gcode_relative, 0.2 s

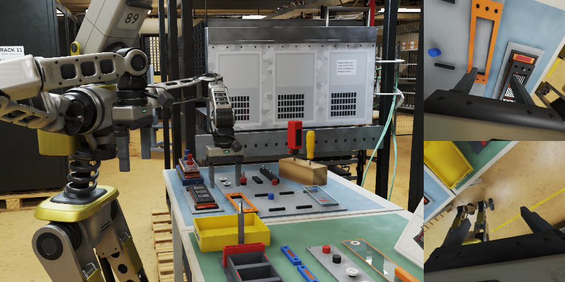R 273 -298 231, 0 0 -100, 0 -100 0, 110. L 392 124 63, 0 0 -100, -92 -40 0, 72. Base. Camera 625 -1126 424, -21 96 -17, 98 21 -2

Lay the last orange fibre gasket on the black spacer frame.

T2 G91 G1 X34.1 Y-11.7 Z0.0 A0.0 B0.1 C0.5 S71.9
